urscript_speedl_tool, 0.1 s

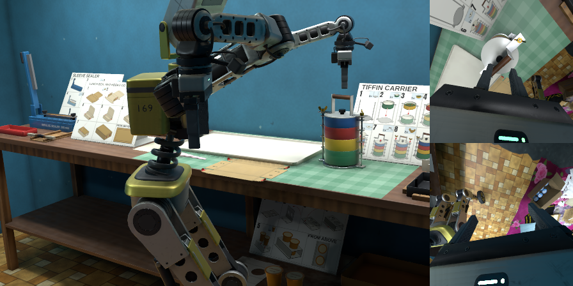R -42 232 1037, 0 100 0, -13 0 -99, 110. L 444 274 1923, 0 100 0, -21 0 -98, 36. Base. Camera 1349, -1 23 97, 100 5 0

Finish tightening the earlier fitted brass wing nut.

speedl(in_tool([0.000, 0.000, 0.000, 0.00, 0.00, 0.00]), a=5) # right
rq_move(0) # right
speedl(in_tool([-0.049, -0.053, 0.000, 0.00, 0.01, -2.00]), a=5) # left
rq_move(171) # left
set_base([0.000, 0.000, 0.00])
